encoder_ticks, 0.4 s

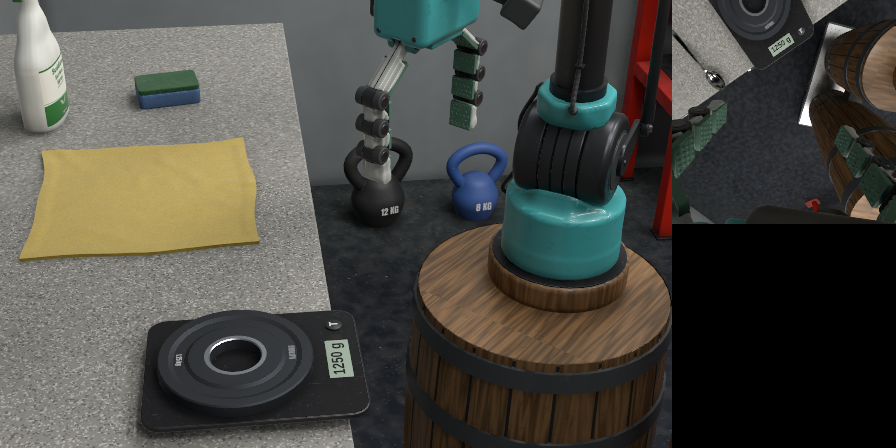R joints -101 4 83 0 90 101, 110 472 268, 0 0 -100, 0 -100 0, 116. Camera -342 1142 684, 54 -66 -52, -78 -63 -1
897,2091,2989,2048,3072,3199,116

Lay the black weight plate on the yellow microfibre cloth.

906,2092,2997,2048,3072,3173,81
